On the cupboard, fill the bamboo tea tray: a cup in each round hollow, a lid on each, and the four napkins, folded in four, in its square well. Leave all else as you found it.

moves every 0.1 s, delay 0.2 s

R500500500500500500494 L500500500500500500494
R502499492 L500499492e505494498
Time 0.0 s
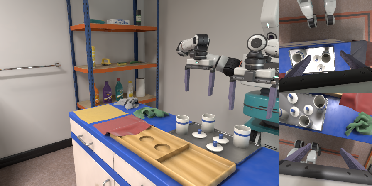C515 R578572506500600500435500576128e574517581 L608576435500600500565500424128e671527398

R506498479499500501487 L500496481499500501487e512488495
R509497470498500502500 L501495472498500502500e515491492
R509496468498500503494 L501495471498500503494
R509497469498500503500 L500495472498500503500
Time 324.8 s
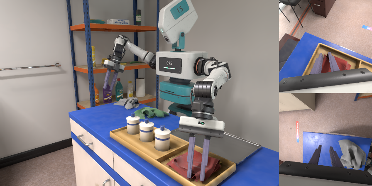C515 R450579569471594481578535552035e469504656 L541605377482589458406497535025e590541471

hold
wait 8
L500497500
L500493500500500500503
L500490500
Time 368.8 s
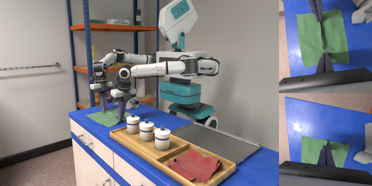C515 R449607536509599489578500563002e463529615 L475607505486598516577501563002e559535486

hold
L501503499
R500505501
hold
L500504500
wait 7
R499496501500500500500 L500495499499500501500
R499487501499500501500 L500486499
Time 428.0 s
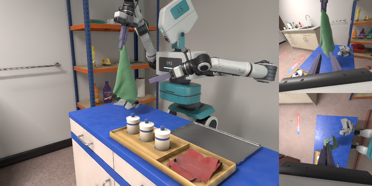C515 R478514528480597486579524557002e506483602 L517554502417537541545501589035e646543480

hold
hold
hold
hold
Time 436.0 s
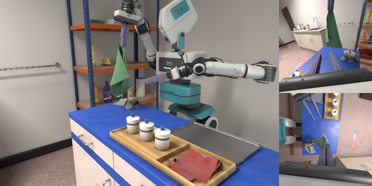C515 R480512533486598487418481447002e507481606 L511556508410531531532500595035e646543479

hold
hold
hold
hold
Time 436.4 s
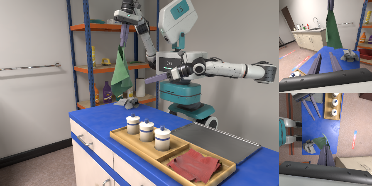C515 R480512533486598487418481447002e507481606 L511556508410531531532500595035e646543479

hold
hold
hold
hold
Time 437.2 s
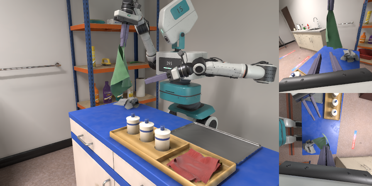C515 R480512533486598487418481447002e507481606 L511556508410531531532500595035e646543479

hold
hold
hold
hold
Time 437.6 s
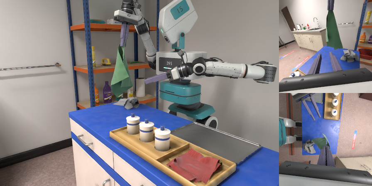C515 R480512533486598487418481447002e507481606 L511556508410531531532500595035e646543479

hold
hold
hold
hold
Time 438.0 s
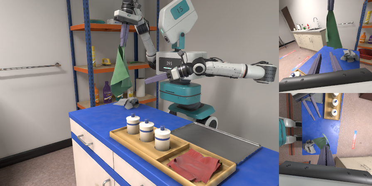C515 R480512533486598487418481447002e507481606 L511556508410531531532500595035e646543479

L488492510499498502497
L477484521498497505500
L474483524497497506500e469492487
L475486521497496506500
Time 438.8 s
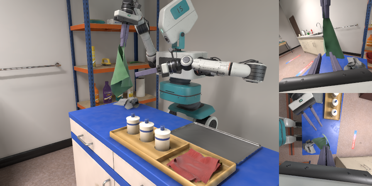C515 R480512533485598487418481447002e507481606 L498548519406524524526507596035e629541472

L481501506
L481503504500500500500
L482505501
L485507499
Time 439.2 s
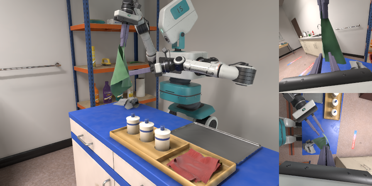C515 R480512533485598487418481447002e507481606 L488548523405521521523509597026e617543469

L491505499
hold
hold
hold
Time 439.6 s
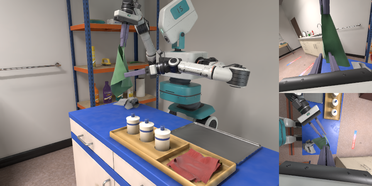C515 R480512533485598487418481447002e507481606 L483550523405521522524509597026e610545469

hold
hold
hold
hold
hold
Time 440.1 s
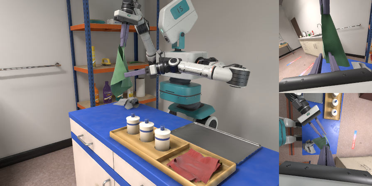C515 R480512533486598487418481447002e507481606 L483550523405521521524509597026e610545469

L500500500500500500474
hold
hold
hold
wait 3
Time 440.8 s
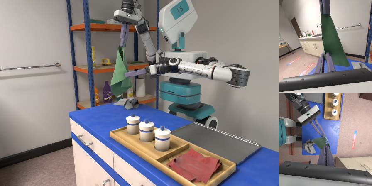C515 R480512533486598487418481447002e507481606 L483550523405521521524509597002e610545469

hold
hold
hold
hold
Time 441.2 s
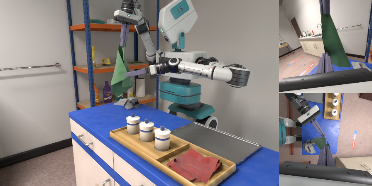C515 R480512533486598487418481447002e507481606 L483550523405521521524509597002e610545469

hold
hold
hold
hold
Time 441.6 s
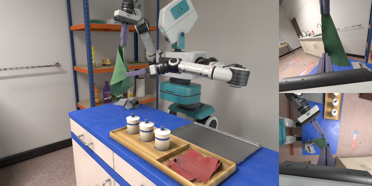C515 R480512533486598487418481447002e507481606 L483550523405521521524509597002e610545469

R497500501501494501500 L501499498499501498500
R495501501501488502500 L502498496498501496500e504485500
R494502501501486503500 L502496496497502496500e504480501
R494501501501485504500 L502496496497502496500
R495501501502485504500 L502496495497501496500
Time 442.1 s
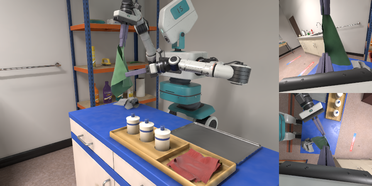C515 R478512533485598486425480437002e506481607 L483549522406525522525510596002e611542469

R495501501502486503500 L502497496497501495500
R494502500502486503500 L502497496497502495500
R494502500501485503500 L501496496497502496500
R495502501501485503500 L501497495497502496500
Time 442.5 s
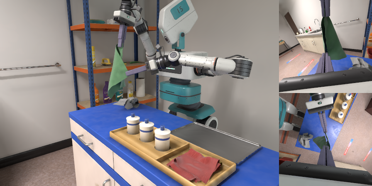C515 R476513534483598486442478422002e505481608 L484548520408532523528512595002e612536469

R495501501502486503500 L501497496498502496500
R495501500502486503500 L501497496498502496500
R495502500502486504500 L502497495497502495500
R494502501501485504500 L501496495497501495500
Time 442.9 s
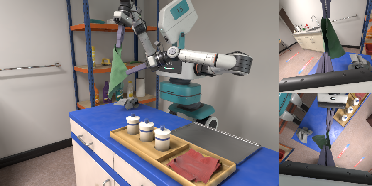C515 R473514534482597484461478410002e502481610 L485546518411538525532514594002e612532470

R494501501501485503500 L501496496497501496500
R495502500501486503500 L500496496497502496500
R495503500502486503500 L501497495497502496500
R495502501502486503500 L501497495497502496500
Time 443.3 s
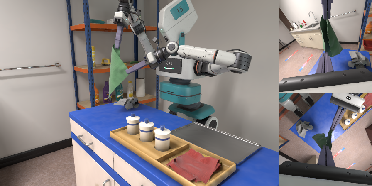C515 R471514534481596482483479404002e500481613 L485545517414546525535516592002e611529470

R495502500502486503500 L500497495497502496500
R495502500502485503500 L500497496497502495500e495492501
R495503500501485503500 L500496496498501495500e495490502
R495502500501486503500 L500496496498501496500
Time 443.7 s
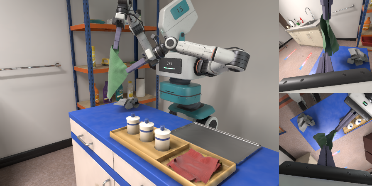C515 R469515534480596481503481402002e498482614 L485543515418551525539517591002e608528471

R495502500502486503500e498500503 L500497496497502496500
R495502500502486503500 L500497495497502496500
R496502500501486503500 L500497495497502496500
R496503500501485503500 L500497496497502496500
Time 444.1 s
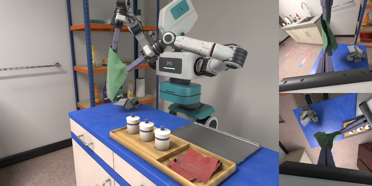C515 R467517534481596479528485405002e496482616 L485542513423558525543518589002e606524471

R495503500502485503500 L499497496497501496500
R495503499502486503500 L499496496497501495500
R495502499502486504500 L500496496497502495500
R496502500502486505500 L500496496496502497500
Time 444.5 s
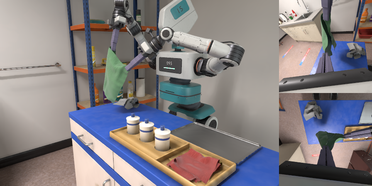C515 R465518534481595477549489413002e493483617 L485540511427564524546519587002e603522472

R496503499502486505500 L499497496495502498500
R495503499503486505500 L499497496494502498500
R496503500503486505500 L499497496494502498500
R496503500503486506500 L499497495495502498500
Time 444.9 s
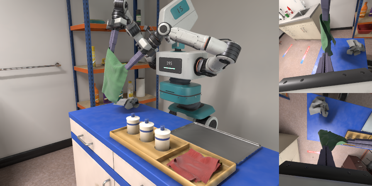C515 R463519534480595476565494424002e491484618 L485539509431569522549521585002e599519473

R496503500503486506500 L499497495495502498500
R496503499503486505500 L498496496495502498500
R496503499503486505500 L498497496494502498500
R495503499502486506500 L498497495494503498500
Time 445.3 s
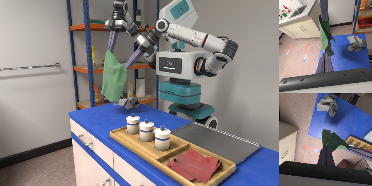C515 R461520534477594476581505442002e490484619 L485537507434573518553527581002e596516475

R495503499502486506500 L498497495494502498500
R496503499503486505500 L498496495494502498500
R496503499503487505500 L498496495494502497500
R496504499503487506500 L498497495495502497500
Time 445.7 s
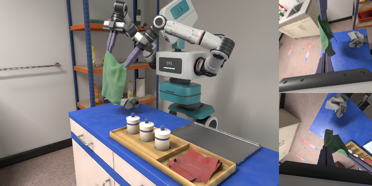C515 R459521534474593474590513458002e488485620 L484536505437576515556532577002e593514476

R496504499503486506500 L497497495495502498500
R496503499503486505500e498500504 L497497495494502498500
R496504499503486505500 L497497495494502498500
R496504499503486506500 L497497495494502498500
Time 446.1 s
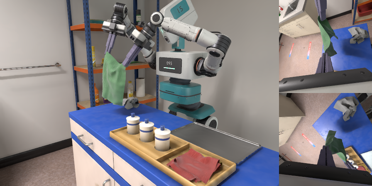C515 R457523533472592473595523481002e486486621 L483534503440580510560536571002e590511478

R496504499503486506500 L497497495495502498500
R496503499502486505500 L497497495495502498500
R496504499502486505500 L497497495494502498500
R496504499503486506500 L497497495494503498500
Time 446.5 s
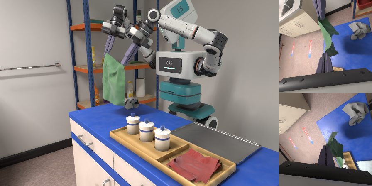C515 R455525533470591471595532503002e485487623 L481533500443582505563540566002e586509480

R496504499503486506500 L497496494494503498500
R496504498503486505500 L497496494495502498500
R496504499503486505500 L496497495495502498500
R496504499503486506500 L496497495494502498500
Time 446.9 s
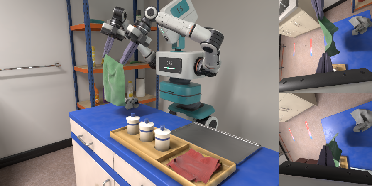C515 R453527532469589468589539524002e482488625 L480531498446584500567543560002e583507482

R496505498503486506500 L496497495494502498500
R497505498503487505500 L496497495494502498500
R497504499503488505500 L496497495495502498500
R498502499501492503500 L498498497497501499500
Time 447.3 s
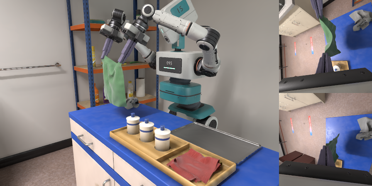C515 R452529531469588465578545544002e480490626 L478530496449586494570546554002e580504485

R499501499500497501500 L499499499
R500500500
hold
hold
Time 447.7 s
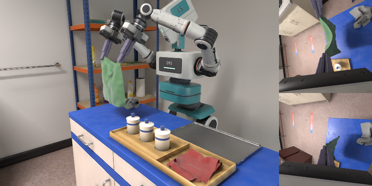C515 R451529531469588464572547552002e479491627 L477530495450586492572547552002e578503487

hold
hold
hold
hold
hold
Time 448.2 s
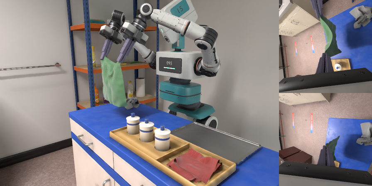C515 R451529531469588464572547552002e479491627 L477529495450586492572547552002e578503487

hold
hold
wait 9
R498500501 L501500498
R496500502 L501500496499500500500
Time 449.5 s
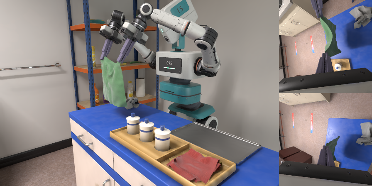C515 R451529531469588464572547552002e479491627 L477529495450586492572547552002e578503487

R495501503500500501500 L501501494
R495501503 L501501494
R495500502 L501500495
R495500502 L501500495
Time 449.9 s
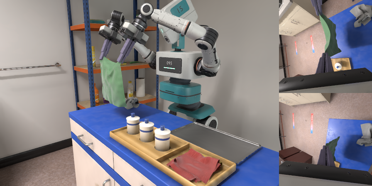C515 R449530532468588464571547552002e478491628 L478530493450586491572547552002e578504486

R495501503 L501501495499500501500
R495501503499500501500 L501501495
R495501503 L501500495
R496500502 L501500495
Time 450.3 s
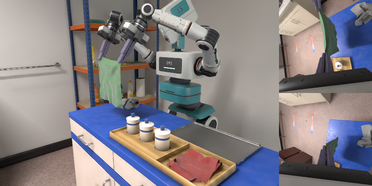C515 R447530533468587464571548551002e478492629 L478530491449585490571548551002e579504486

hold
hold
R499500502
hold
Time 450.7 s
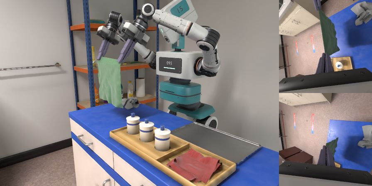C515 R446530533468587463571548551002e477492630 L478530490449585491571548551002e580505485

hold
hold
hold
hold
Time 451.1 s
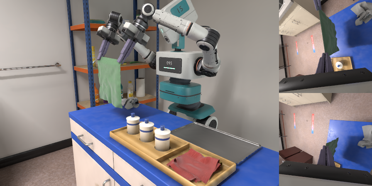C515 R446530534468587463571548551002e477492630 L478530490448585491571548551002e580505485

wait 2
R482504489499500503500e501502490 L485504485498500502500
R466507476497500505500 L469508473496500504500
R460511470497501506500 L462512467495499505500
R462511472497501506500 L464511469495499506500
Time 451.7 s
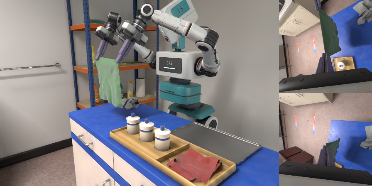C515 R442531530466586461570551551002e477493629 L474531486447584490570551550002e578505485

R465511474496500507500 L467511471495499506500
R466512475496500507500 L468512472495499505500
R469513478496501506500 L471514475495499505500
R473513480496501506500 L475514477495499506500
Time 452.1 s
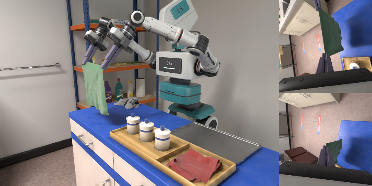C515 R426536518459581457565559548002e476499617 L458536474440579485566558547002e569510488

R477514483496500507500 L479514480495500506500
R481515487496500507500 L482515484495500506500
R486515491496501506500 L487516488495499506500
R490516495496501505500 L493516492496499505500e508506492
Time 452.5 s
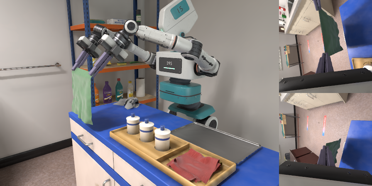C515 R416542509452574453560566544002e475506610 L448542466434573481561566543002e563516489

R495517498 L498518496497500503500
R498519500499500502500 L500520498
R499522501e497502504 L501523498
R499524501 L501524498500499500500
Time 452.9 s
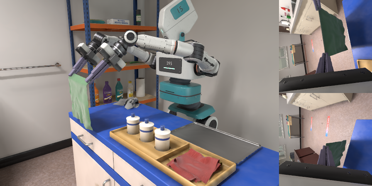C515 R413549507448569450556572541002e472508611 L445549463430568477557572540002e565519486

R499525502 L501525499
R499527502 L501526499
R499526501 L501527498
R499527501 L501528498
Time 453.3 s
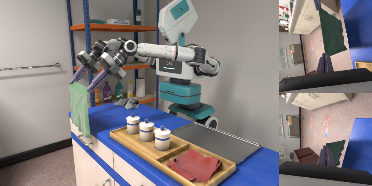C515 R413560507448569450556572541002e471510613 L445559463430568477556572540002e566523484

R499526502 L501527499
R499525502 L502526499
R499524502 L502524499
R499523502 L502523498
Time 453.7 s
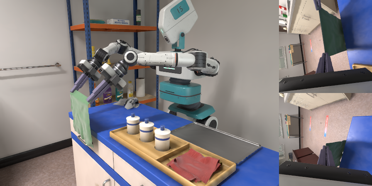C515 R413571507448569450556572541002e469514613 L445571463430568477556572540002e567528482

R500521503 L503521499
R501520504501500499500 L504520501500500499500
R503519505 L506520502
R505519507501501499500 L508520503501499499500
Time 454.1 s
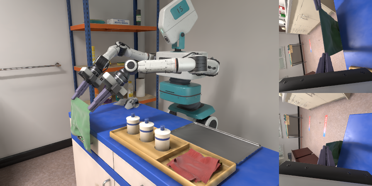C515 R414581508448569450556572541002e467517613 L445580464430568477557572540002e568532481

R507519508e495507506 L510520504
R509518509 L511518505500500499500
R509517510 L512517506500500498500
R510514510501500499500 L513516507
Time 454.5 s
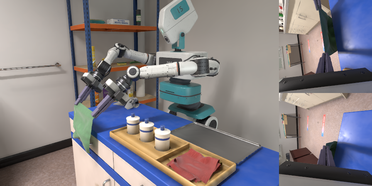C515 R417589510449570450557571542002e466520614 L449589466431569478557571541002e570535479

R510513511 L513514507
R510511511501501499500 L513511507500499499500
R510508511502501499500 L513509507501499498500
R511506511502501499500 L513507507
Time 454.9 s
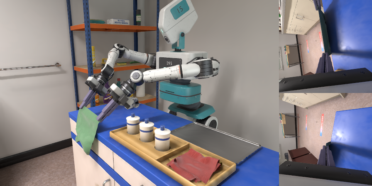C515 R422595514450571450558570542002e465521617 L453595470431570478558570541002e573536477

R512506511502501499500 L515506508501500498500
R512505512502500498500 L516506509501500497500e508496497
R513504513502500498500 L516505509501499497500e509496497
R514504514502501498500 L516505510501499498500e509496497
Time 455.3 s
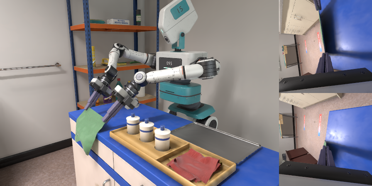C515 R427598518451573452559568543002e464520619 L459597474433572480560568542002e577537475

R515504514 L517505510501499498500
R515504514502501499500 L518504510502499497500
R515503514502500498500 L518503511
R515503514502500498500 L518504511501500498500
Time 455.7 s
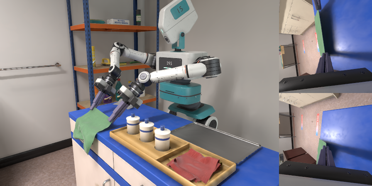C515 R433599522453575453561566544002e463518623 L465599478435573481561566544002e580535474

R515503514502501498500e501494506 L518504511501500497500
R515503514502501498500e502492505 L518504510501499497500
R515503514e500496506 L518504510501499498500
R515504514e499498506 L518504511
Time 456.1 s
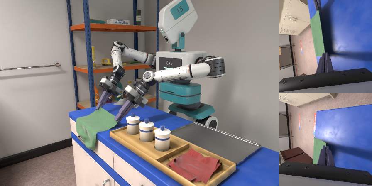C515 R441601528456578455563562546002e463516626 L473601484437576483564563545002e585535473

R515504514502501499500 L518504511500500498500
R515503514 L518504511
R515503514 L518503510501499498500
R515503514501500499500 L518503510
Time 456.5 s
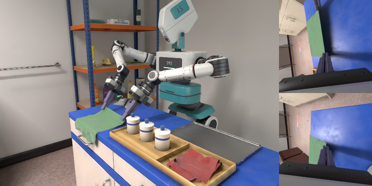C515 R449602534457579456564561547002e463515628 L480602490439577484565561546002e589535471

R515503515 L518503511
R516503515502501499500 L518504512500499498500
R516503514e502495502 L519504511
R516502514e502495503 L519503511501500498500e508497499
